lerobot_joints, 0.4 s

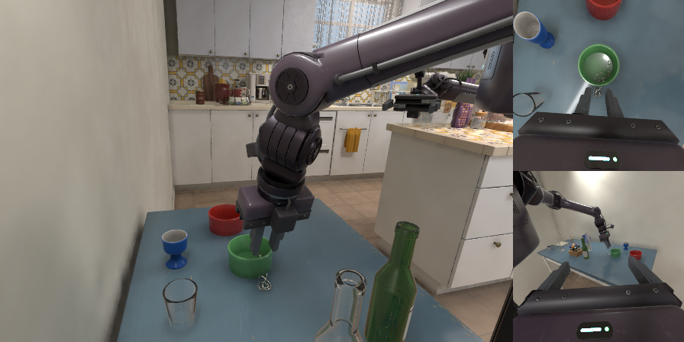R joints -37 46 17 142 -52 27 -141, 284 -66 294, 16 98 -11, 99 -16 -4, 110. L joints 34 85 -55 90 -54 6 -124, 443 478 82, 25 -19 -95, -61 -80 0, 26. Torso joints 785. Camera 248 856 354, 47 -83 -31, -86 -50 3
{"right_j1.pos": -37.4, "right_j2.pos": 46.0, "right_j3.pos": 17.5, "right_j4.pos": 142.4, "right_j5.pos": -52.0, "right_j6.pos": 26.7, "right_j7.pos": -141.0, "right_grip.pos": 100, "left_j1.pos": 34.3, "left_j2.pos": 84.8, "left_j3.pos": -55.2, "left_j4.pos": 89.8, "left_j5.pos": -54.3, "left_j6.pos": 5.9, "left_j7.pos": -124.4, "left_grip.pos": 23, "t1.pos": 785.3}

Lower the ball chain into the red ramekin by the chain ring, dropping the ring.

{"right_j1.pos": -37.4, "right_j2.pos": 46.0, "right_j3.pos": 17.5, "right_j4.pos": 142.4, "right_j5.pos": -52.0, "right_j6.pos": 26.7, "right_j7.pos": -141.0, "right_grip.pos": 100, "left_j1.pos": 39.5, "left_j2.pos": 72.9, "left_j3.pos": -56.6, "left_j4.pos": 80.1, "left_j5.pos": -66.7, "left_j6.pos": -6.1, "left_j7.pos": -126.6, "left_grip.pos": 28, "t1.pos": 785.3}
